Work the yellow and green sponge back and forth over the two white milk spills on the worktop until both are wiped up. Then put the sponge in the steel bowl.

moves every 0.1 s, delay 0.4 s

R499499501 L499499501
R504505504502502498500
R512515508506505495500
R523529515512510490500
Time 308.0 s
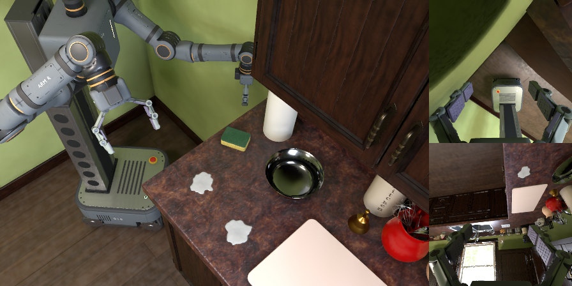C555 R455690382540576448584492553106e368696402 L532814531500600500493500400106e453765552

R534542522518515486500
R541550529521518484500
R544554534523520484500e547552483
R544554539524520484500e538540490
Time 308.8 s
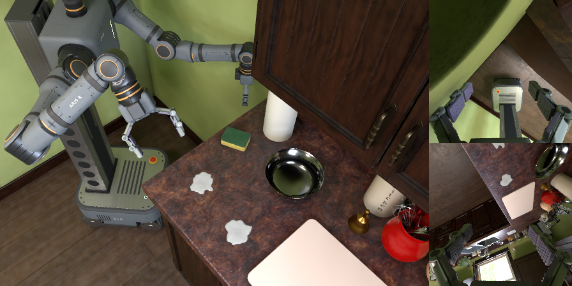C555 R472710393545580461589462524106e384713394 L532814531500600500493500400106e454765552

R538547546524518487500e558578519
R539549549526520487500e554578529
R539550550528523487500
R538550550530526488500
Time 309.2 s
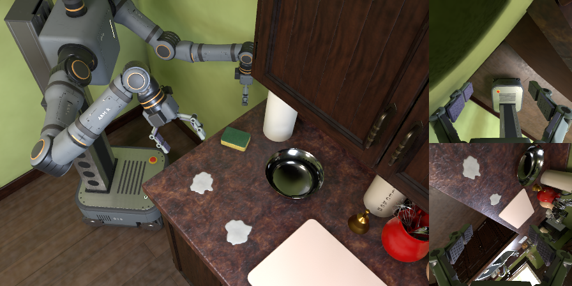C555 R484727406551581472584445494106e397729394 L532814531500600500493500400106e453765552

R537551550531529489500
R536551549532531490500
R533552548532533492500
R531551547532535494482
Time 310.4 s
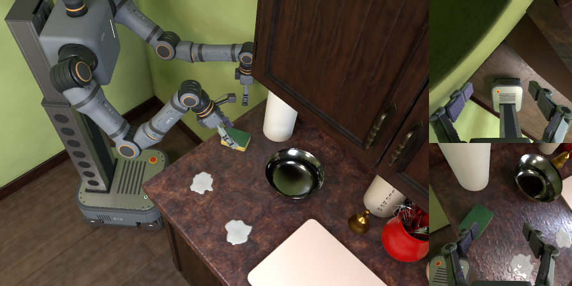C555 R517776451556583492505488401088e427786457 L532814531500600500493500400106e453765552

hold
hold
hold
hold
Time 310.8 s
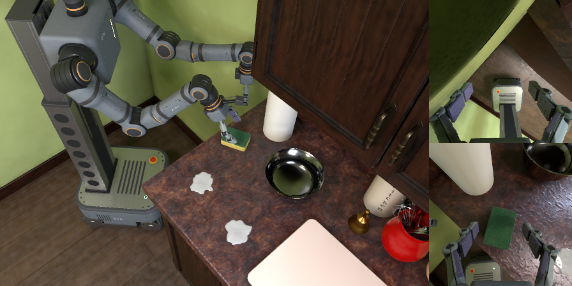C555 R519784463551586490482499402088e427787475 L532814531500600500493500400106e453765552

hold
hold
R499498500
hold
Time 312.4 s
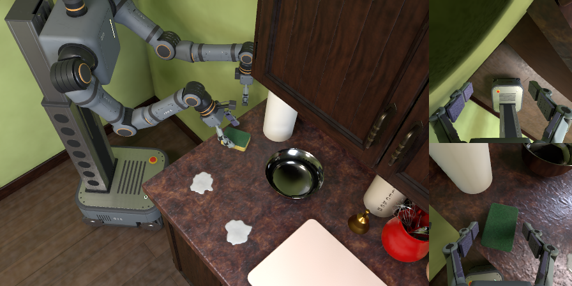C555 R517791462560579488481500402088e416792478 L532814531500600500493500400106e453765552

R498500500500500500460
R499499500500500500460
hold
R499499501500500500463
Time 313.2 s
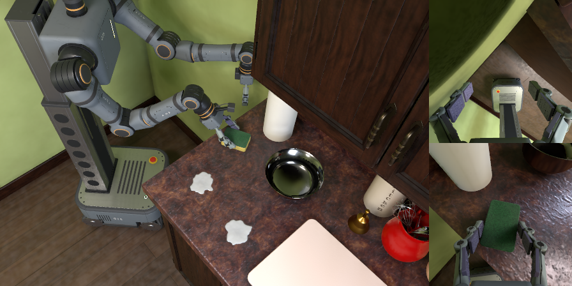C555 R517793462560579488481500402058e415792478 L532814531500600500493500400106e453765552

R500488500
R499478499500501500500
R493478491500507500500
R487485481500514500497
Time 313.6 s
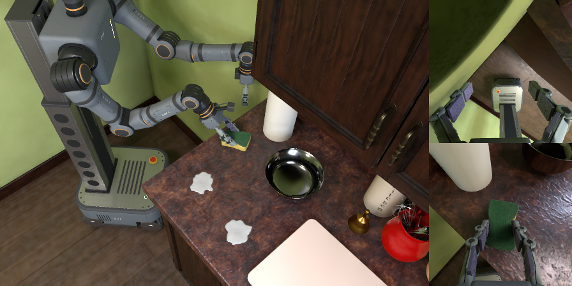C555 R517793462560579488481500402046e415792478 L532814531500600500493500400106e453765552

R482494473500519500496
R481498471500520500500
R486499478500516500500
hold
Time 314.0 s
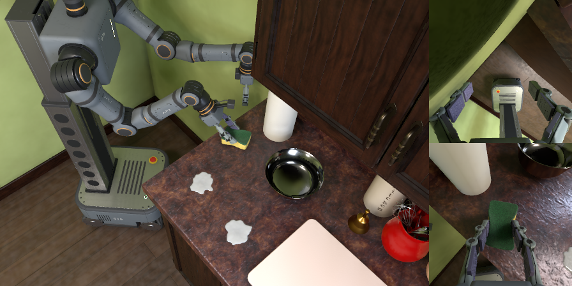C555 R516787460560579485476500403049e418791478 L532814531500600500493500400106e453765552

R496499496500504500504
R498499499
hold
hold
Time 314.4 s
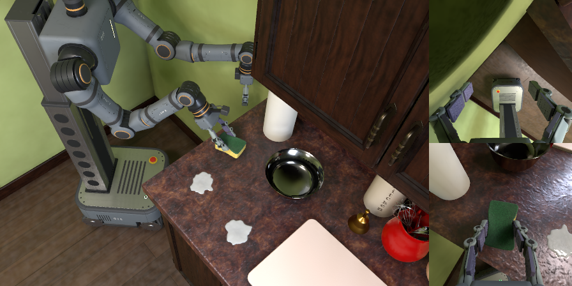C555 R511787452556579475458500409050e416792475 L532814531500600500493500400106e453765552

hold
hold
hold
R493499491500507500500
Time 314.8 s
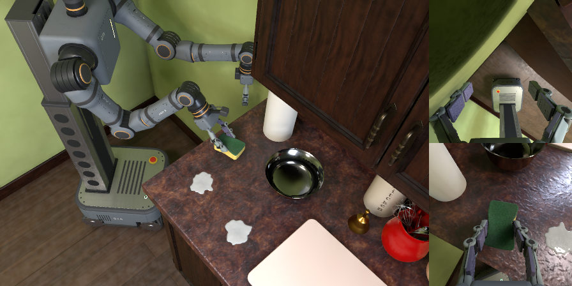C555 R511787452556579474457500409050e416792475 L532814531500600500493500400106e453765552

R487499481500514500500
R482499472500520500500
R480499469499522500500
R479499468499523500500
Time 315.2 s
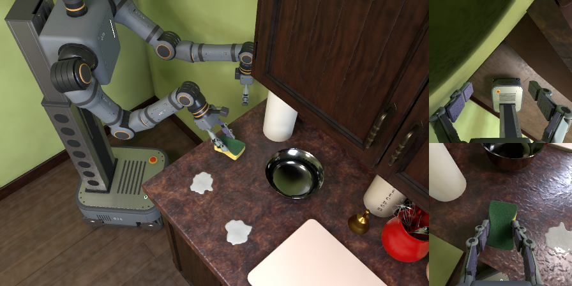C555 R511787451555579474457500410045e416793475 L532814531500600500493500400106e453765552

R479499469499523500500
R479499469500523500500
R479501469500523500500
R480511471500521500500
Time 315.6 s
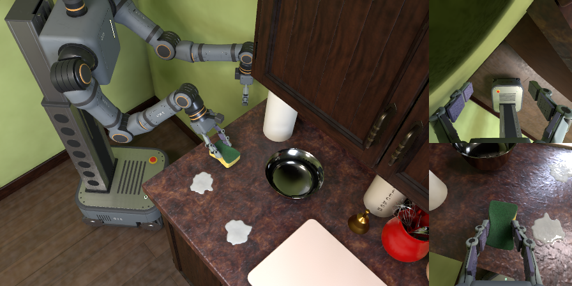C555 R505787442548579462438500422045e415793470 L532814531500600500493500400106e453765552

R479521472500519501500
R469521471500513501500
R457513468
R449505468
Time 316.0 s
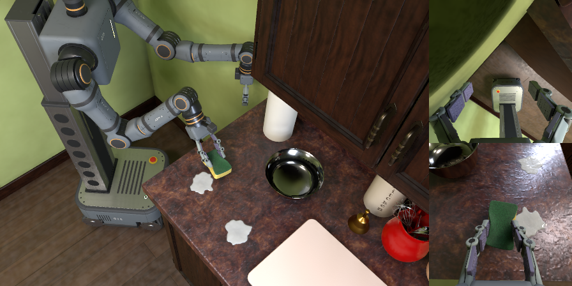C555 R499788432538579451420501439045e414793463 L532814531500600500493500400106e453765552

R448502469
R460501476
R491501488500500502500
R524501502
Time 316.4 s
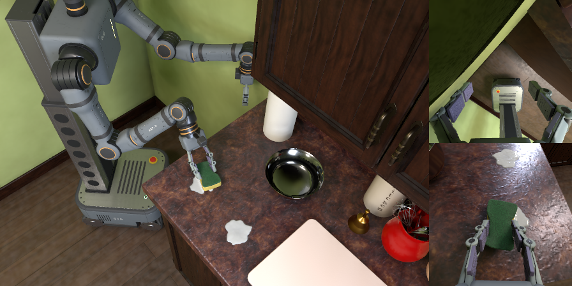C555 R488793423533578447414501449045e402793446 L532814531500600500493500400106e453765552

R551501512
R563501517
R539501507
R500500491
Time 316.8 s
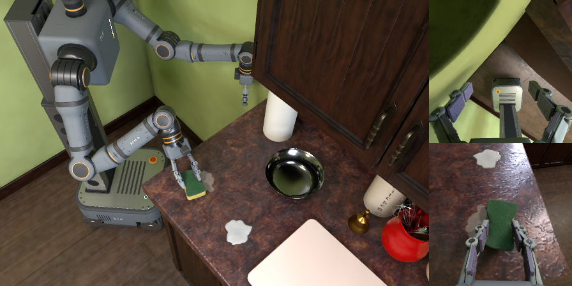C555 R481793417531579447414500449045e395787430 L531813531500600500493500400106e454765552

R468500478
R453500471
R455498471
R474487471501499502500
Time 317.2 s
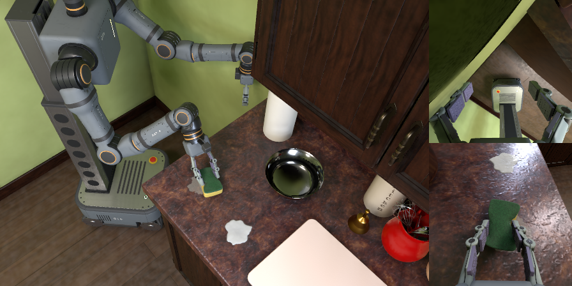C555 R495793419530579446413499450045e408792446 L532814531499600500492500400106e454765552

R496478469501498502500
R517478462501497501500
R529484455501497500500
R533492449500496500500
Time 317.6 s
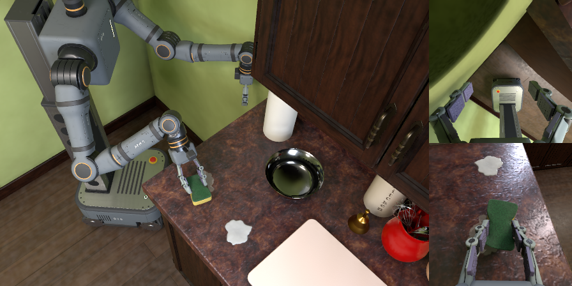C555 R482792410532578446414500449045e392778417 L532813531500600500493500400106e453765552

R535496446500496499500
R535497445499496499500
R535501446499496499500
R533512451499496499500
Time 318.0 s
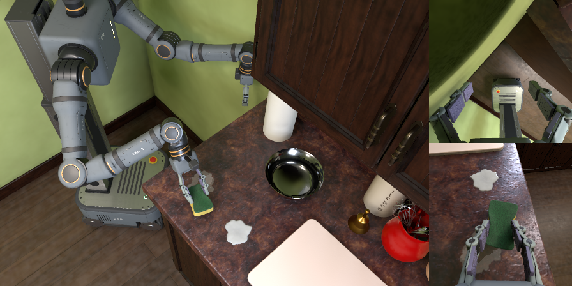C555 R488788399532579448415499447045e394766407 L532814531500600500493500400106e454765552

R532521461499496499500
R538520487
R547512513
R556505535
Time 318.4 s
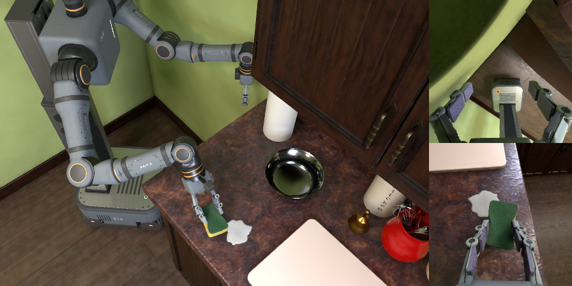C555 R501788379534580450417500443045e403766409 L532814531500600500492500400106e453765552

R554503538
R528502514
R495501482
R468501455
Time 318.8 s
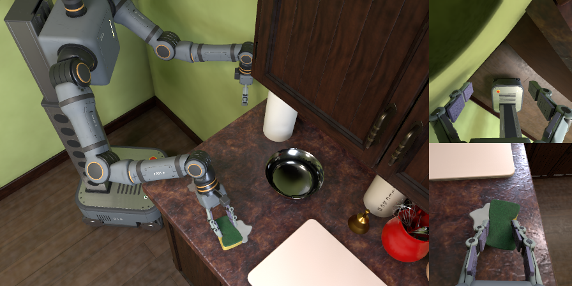C555 R513793377535579450418500442045e417772420 L531813531500600500492500400106e453765552

R462501448
R487501472
R518501504
R545501531
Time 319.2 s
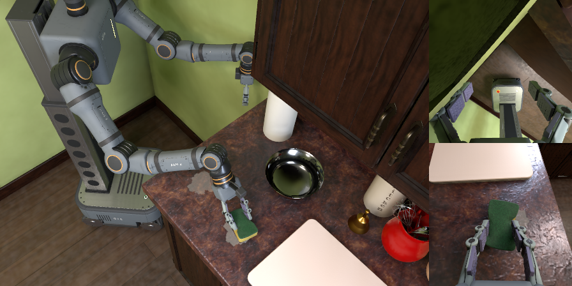C555 R518793377536579450419500442045e421772422 L532814531500600500493500400106e453765552

R556497542
R549479541499498500500
R537459536499496500500
R527443531500495499500
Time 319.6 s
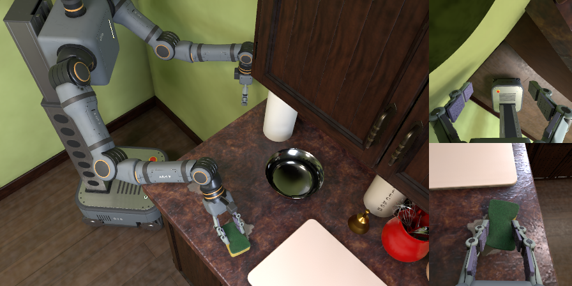C555 R518793371536579451419500442045e423770421 L531813531500600500493500400106e453765552

R521440528500495499500
R515456521
hold
hold
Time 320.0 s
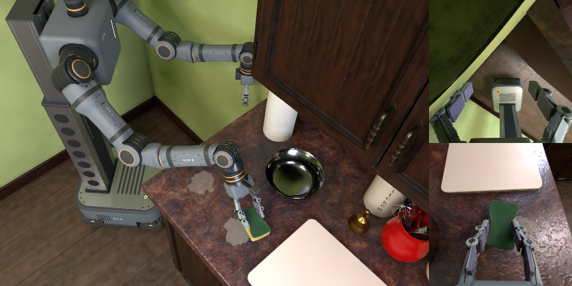C555 R532784382536579451420499440045e437767431 L532814531500600500493500400106e453765552

R500497502
hold
hold
R506491511500498500500
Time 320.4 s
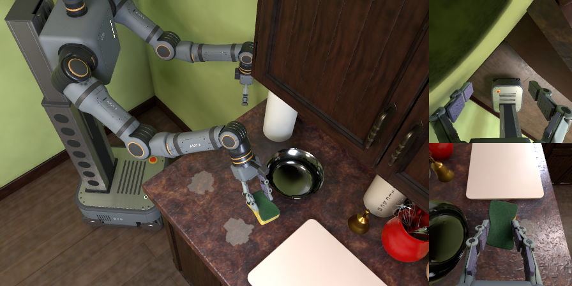C555 R536774388538579452422500438045e442762434 L532814531500600500493500400106e453765552

R519481524500495500500
R532475538500493500500
R541477549499491500500
R545484554499490500500
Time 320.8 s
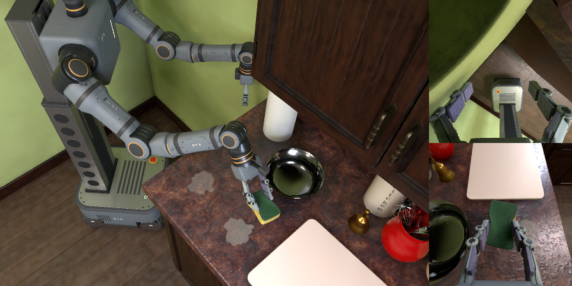C555 R536773388538579452422500437045e443762435 L532814531500600500493500400106e453765552

R546492556499490499500
R543505553500490499500
R539521548500490499500
R530539538500492499500
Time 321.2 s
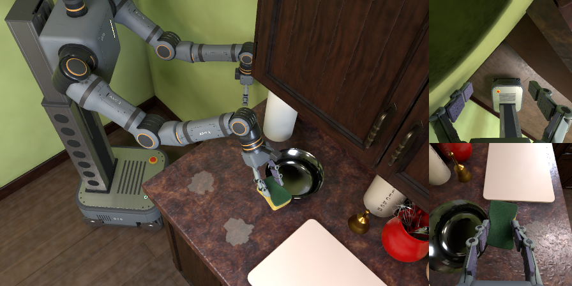C555 R548767401542579456428499431045e451755444 L532814531500600500493500400106e453765552

R520554526
R510555515
R503547507
R499533503
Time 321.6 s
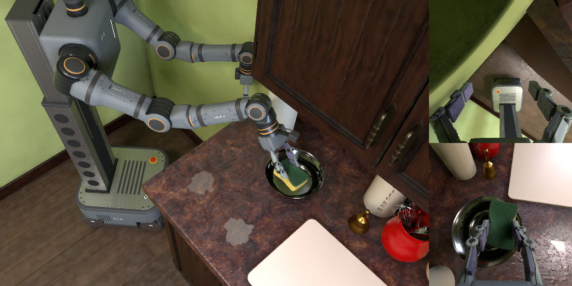C555 R560770414545579459434499425045e457749451 L532814531500600500493500400106e453765552

R497521501
R497511500
hold
hold
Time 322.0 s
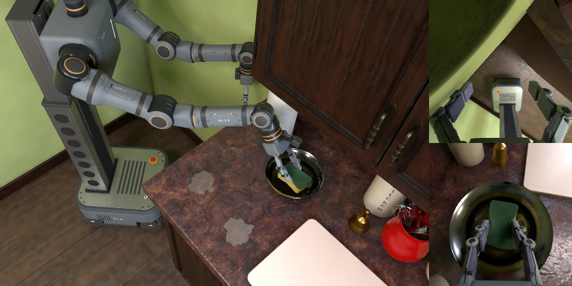C555 R564788420547579461437500423045e457751455 L532814531500600500493500400106e453765552

hold
hold
hold
R497499501500500500531
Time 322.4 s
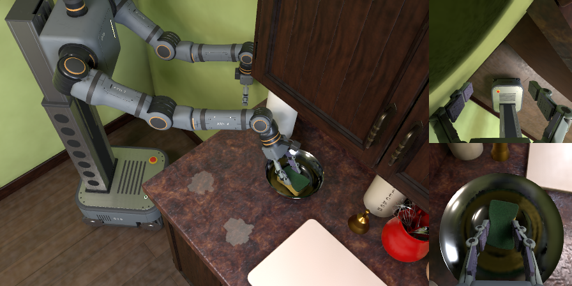C555 R564790420548579461437500423045e456752455 L532814531500600500493500400106e453765552

hold
hold
hold
hold
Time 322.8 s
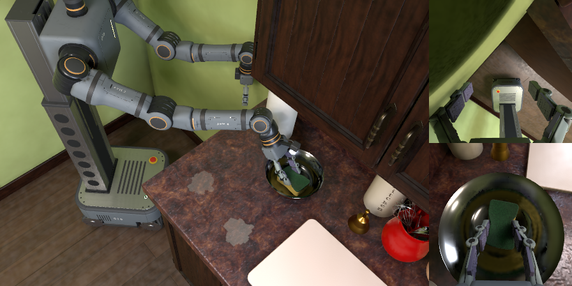C555 R564791420548579461437500423045e456752455 L532814531500600500493500400106e453765552

R498498501
hold
hold
R498495501
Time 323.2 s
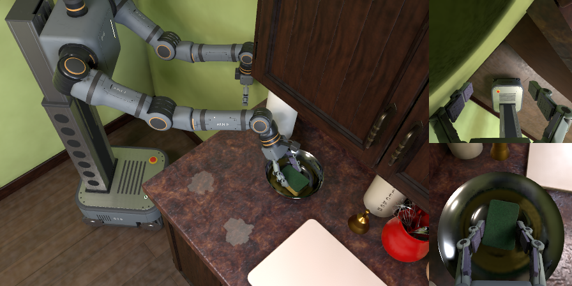C555 R564791419547579461437500423076e456752455 L532814531500600500493500400106e453765552

R496482503
R492467506
R485451512
R477442518500500500530
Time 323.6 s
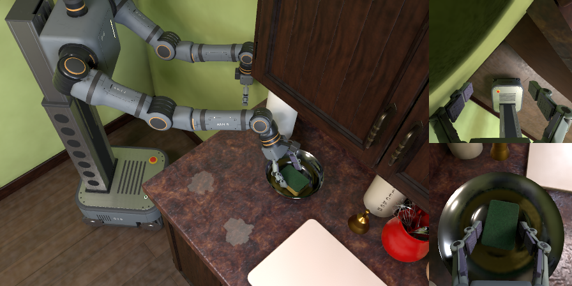C555 R564791419547579461437500423076e456752455 L532814531500600500493500400106e453765552

R469439525
R465445528
R472462522
hold
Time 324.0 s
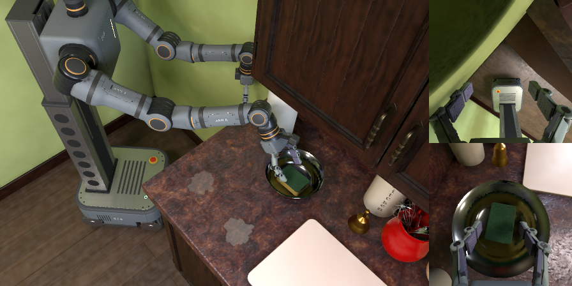C555 R561778422548579461437500422076e455755456 L532814531500600500493500400106e453765552

R493493505
hold
hold
hold
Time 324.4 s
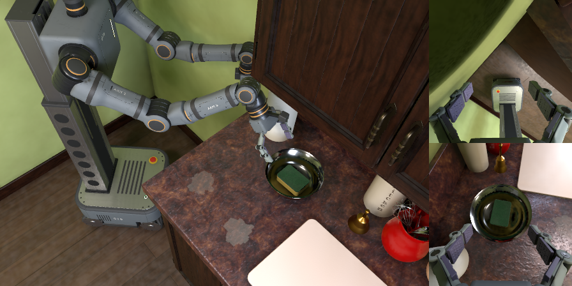C555 R553765429548578461437500422106e454759458 L532814531500600500493500400106e453765552

hold
hold
hold
hold
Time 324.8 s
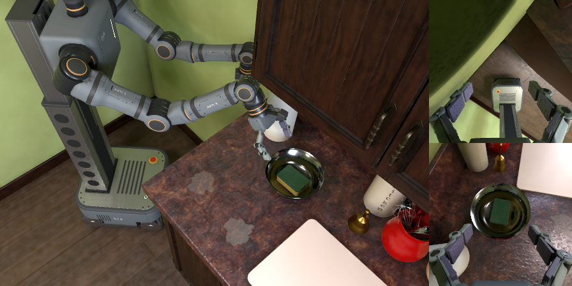C555 R552765429548579461437500423106e454759459 L532814531500600500493500400106e453765552

R499498502
hold
hold
hold
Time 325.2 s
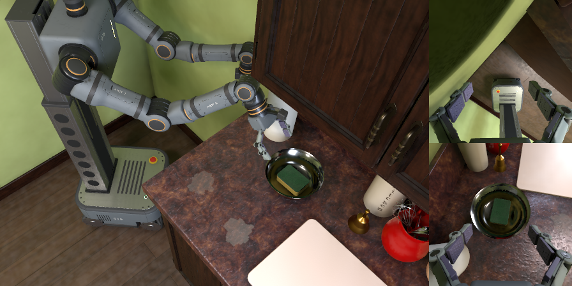C555 R552764429547579461437500423106e454759459 L532814531500600500493500400106e453765552

hold
hold
hold
hold
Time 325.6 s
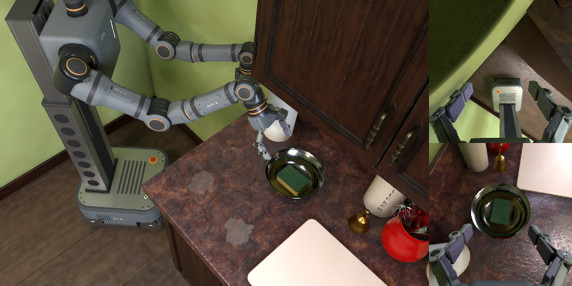C555 R552764430548579461437500423106e454759459 L532814531500600500493500400106e453765552

hold
hold
hold
hold
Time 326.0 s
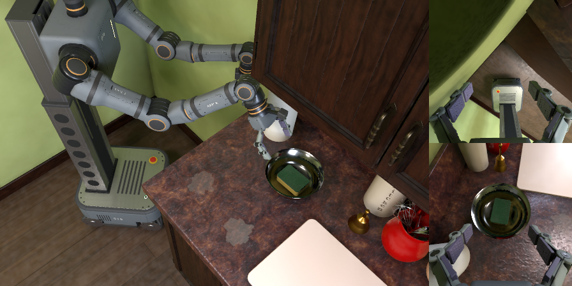C555 R552764430548579461437500423106e454759459 L532814531500600500493500400106e453765552

hold
hold
hold
hold
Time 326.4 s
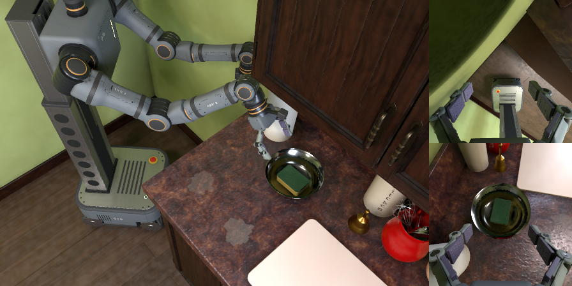C555 R552764430548579461437500423106e454759459 L532814531500600500493500400106e453765552

hold
hold
hold
hold
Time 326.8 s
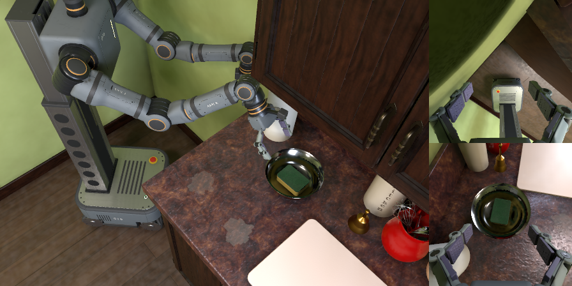C555 R552764430548579461437500423106e454759459 L532814531500600500493500400106e453765552

done
